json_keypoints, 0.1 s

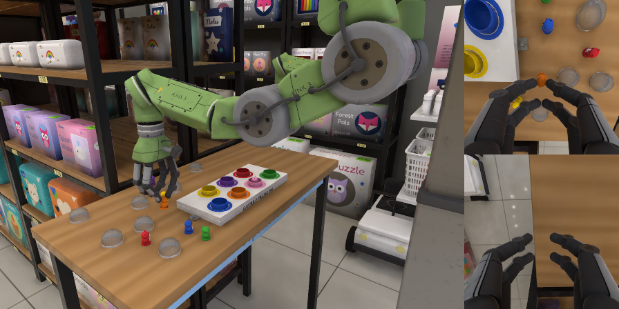R 482 -415 80, 0 0 -100, 0 100 0, 27, tips 18 -22 147, 18 21 147, -18 22 147, -18 -22 147. L 469 220 63, -1 0 -100, 0 100 0, 13, tips 18 14 147, 18 -15 147, -18 -8 144, -18 8 144. Base. Camera -105 649 403, 59 -74 -33, -79 -62 -2
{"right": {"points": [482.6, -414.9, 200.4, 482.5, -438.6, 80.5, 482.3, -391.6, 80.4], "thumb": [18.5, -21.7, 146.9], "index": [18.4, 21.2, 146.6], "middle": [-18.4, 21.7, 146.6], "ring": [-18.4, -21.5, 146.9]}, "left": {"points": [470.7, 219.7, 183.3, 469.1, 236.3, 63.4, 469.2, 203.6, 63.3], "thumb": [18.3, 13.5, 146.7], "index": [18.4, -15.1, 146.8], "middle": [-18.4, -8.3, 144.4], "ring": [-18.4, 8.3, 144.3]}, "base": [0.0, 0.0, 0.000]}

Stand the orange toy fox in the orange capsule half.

{"right": {"points": [482.1, -415.2, 200.3, 482.2, -439.1, 80.4, 482.0, -391.7, 80.3], "thumb": [18.5, -21.8, 147.0], "index": [18.4, 21.6, 146.9], "middle": [-18.4, 21.1, 147.0], "ring": [-18.4, -21.8, 146.9]}, "left": {"points": [453.5, 188.2, 210.6, 451.5, 198.4, 90.7, 451.6, 178.4, 90.6], "thumb": [18.3, 8.0, 144.7], "index": [18.4, -7.1, 144.1], "middle": [-18.4, -8.6, 144.4], "ring": [-18.4, 8.0, 144.3]}, "base": [-0.2, -0.1, 0.000]}
